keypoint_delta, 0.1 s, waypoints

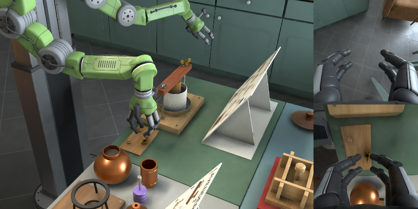R -43 803 1017, -1 100 1, 87 1 -49, 20, tips 18 -18 146, 18 18 146, -18 18 146, -18 -17 146. L 255 748 1727, 55 77 33, 52 0 -85, 69, tips 19 43 147, 18 -43 146, -18 -42 147, -18 43 146. Base. Camera 1676, 0 56 83, 100 -1 0

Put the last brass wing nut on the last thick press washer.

R500511501497501503505500498t500499500i500501500m500500500r500501500 L500499501501503496498501504t500501500i500500500m500500500r500500500 B500500500
